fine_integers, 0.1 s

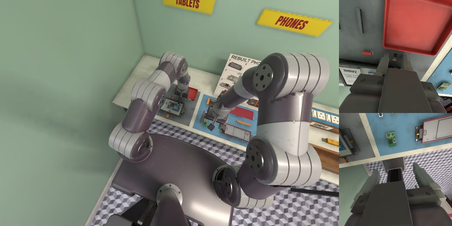R 338 -91 165, 0 0 -100, 0 -100 0, 94. L 515 133 19, 1 0 -100, -1 -100 0, 36. Camera 2 23 842, 41 16 -90, 36 -93 0
33824,-9136,16468,31410,2,-33,9400,51458,13255,1902,31402,-155,96,3581

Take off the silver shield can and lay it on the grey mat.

33799,-9138,16478,31414,-27,-30,9400,51464,13231,4103,31407,-155,103,3581
